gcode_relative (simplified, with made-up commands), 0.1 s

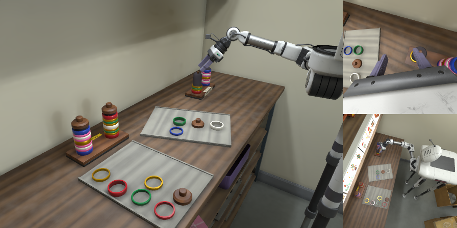R 803 -216 189, 53 36 -77, 56 -83 0, 69. Base. Camera 241 943 588, 48 -74 -47, -83 -55 3

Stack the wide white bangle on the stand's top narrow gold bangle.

G91 G1 X-15.3 Y17.1 Z-4.6 A0.1 B0.0 C3.3 S69.0
